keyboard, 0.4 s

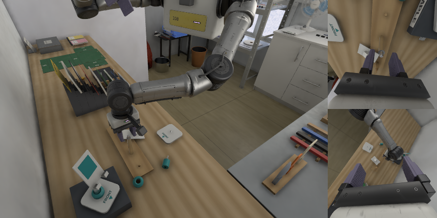R -135 106 627, 46 73 -50, -24 -44 -87, 94. L -134 486 435, -1 100 0, -84 -1 -54, 38. Camera 609, 0 65 76, 100 -1 0

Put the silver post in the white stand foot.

L> d3 f26 q1
